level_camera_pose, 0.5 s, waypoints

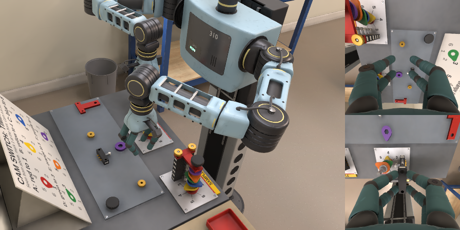R -29 710 940, 0 100 1, -53 -1 85, 13, tips 19 -15 131, 19 15 131, -19 14 131, -19 -15 131. L -29 712 685, -1 100 0, -83 0 -55, 28, tips 18 22 131, 19 -22 131, -19 -22 132, -19 22 131. Camera 887, 6 65 75, 100 -9 0
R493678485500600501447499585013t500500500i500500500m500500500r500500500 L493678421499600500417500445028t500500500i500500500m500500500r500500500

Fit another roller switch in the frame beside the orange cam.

R492680485500600501447499585000t500505498i500491496m500490496r500510496 Lt500499500
